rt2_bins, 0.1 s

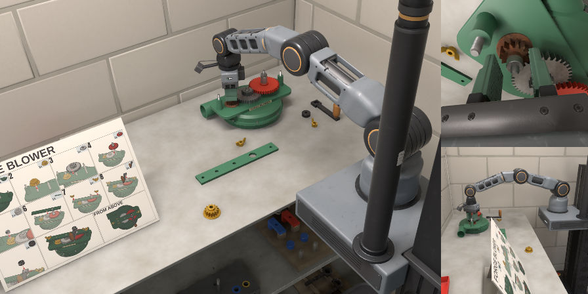R 684 71 111, 0 -1 -100, 85 -52 0, 36. Base. Camera -552 787 1015, 69 -37 -62, -52 -85 -7

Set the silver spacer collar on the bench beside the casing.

0 128 128 128 128 128 128 158 128 128 128
